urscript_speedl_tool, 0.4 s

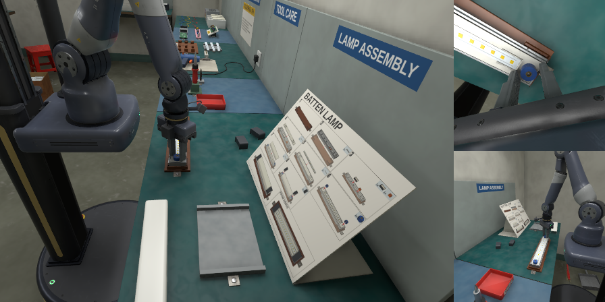R -112 475 650, 0 100 0, 81 0 -58, 32. Base. Camera 527, 5 57 82, 100 -9 0

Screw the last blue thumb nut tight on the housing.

speedl(in_tool([0.001, -0.001, -0.001, 0.00, -0.02, -2.24]), a=5)
rq_move(180)
set_base([0.000, 0.000, 0.000])
